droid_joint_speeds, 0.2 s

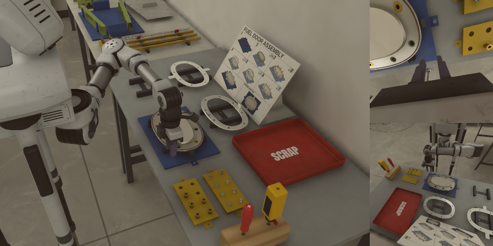R joints -57 104 78 139 73 87 -83, 537 -80 929, 1 1 -100, -1 -100 -1, 29. Torso joints 587. Base. Camera 191 -951 1788, 33 71 -62, 91 -41 1

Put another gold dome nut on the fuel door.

[0.75, 0.17, 0.12, -0.16, -0.04, -0.15, -0.56, 0.74, 0.000, 0.000, 0.000, 0.00]
